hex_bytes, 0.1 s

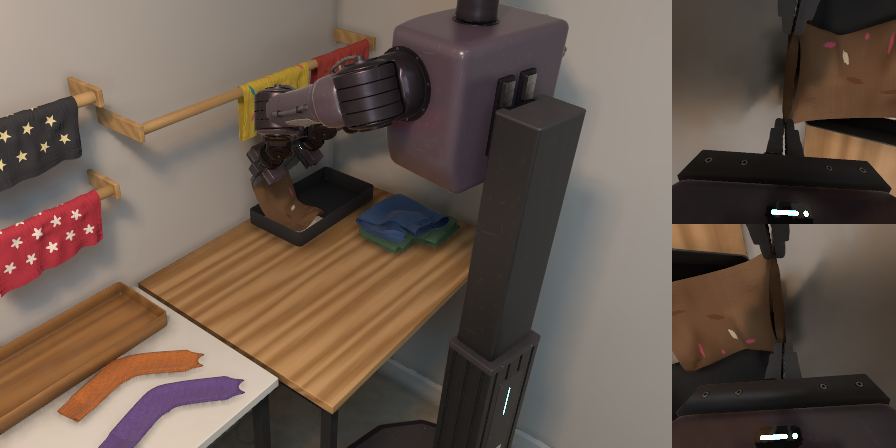R -119 878 1670, -52 79 33, -58 -61 54, 2. L -204 879 1577, -37 79 49, 59 61 -53, 3. Base. Camera 1822, 1 54 84, 100 -3 0

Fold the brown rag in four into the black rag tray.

7EA7957F082B8377CBFFF81C8887E57D47EA7CAFFF800800800
